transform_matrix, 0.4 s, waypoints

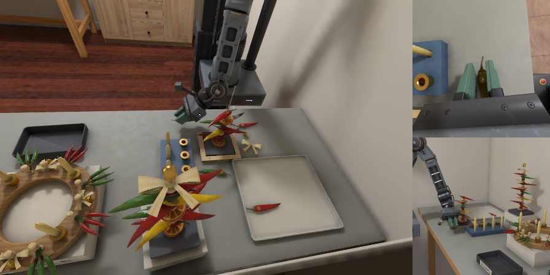R 346 -233 852, 8 -70 -71, -99 -11 0, 18. Base. Camera 854 -263 1392, -59 18 -78, 13 98 13
matrix: 0.081 -0.993 0.080 0.346 -0.707 -0.114 -0.698 -0.233 0.703 0.000 -0.711 0.852; gripper: 0.018
base: 0.000 0.000 0.000

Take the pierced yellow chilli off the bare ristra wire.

matrix: 0.084 -0.992 0.096 0.347 -0.701 -0.127 -0.702 -0.236 0.708 -0.008 -0.706 0.825; gripper: 0.032
